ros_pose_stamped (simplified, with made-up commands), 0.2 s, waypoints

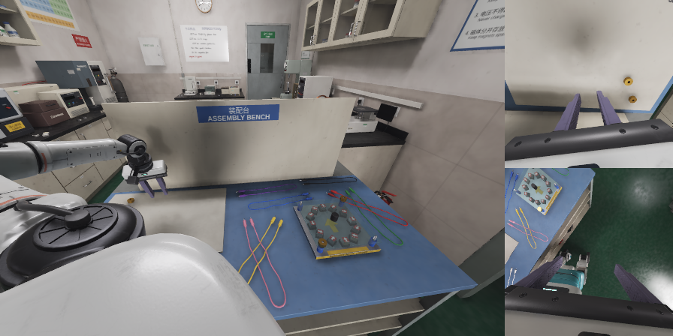R 335 -164 525, 0 0 -100, 0 -100 0, 128. L 128 745 110, 9 28 -96, -96 29 -1, 40. Base. Head 54 32. Camera 123 72 574, 50 68 -53, 81 -59 0
right_pose: {position: {x: 0.3351, y: -0.1637, z: 0.5249}, orientation: {x: -1.000, y: 0.000, z: 0.000, w: 0.000}}
right_gripper: {position: 0.1280}
left_pose: {position: {x: 0.1281, y: 0.7455, z: 0.1100}, orientation: {x: -0.589, y: 0.795, z: 0.086, w: 0.122}}
left_gripper: {position: 0.0398}
base: {forward: 0.0000, left: 0.0000, turn_left: 0.000}
head: {pan: 0.938, tilt: 0.558}

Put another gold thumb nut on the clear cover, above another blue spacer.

right_pose: {position: {x: 0.3351, y: -0.1637, z: 0.5250}, orientation: {x: -1.000, y: 0.000, z: 0.000, w: 0.000}}
left_pose: {position: {x: 0.0922, y: 0.7957, z: 0.1110}, orientation: {x: -0.650, y: 0.742, z: 0.108, w: 0.124}}
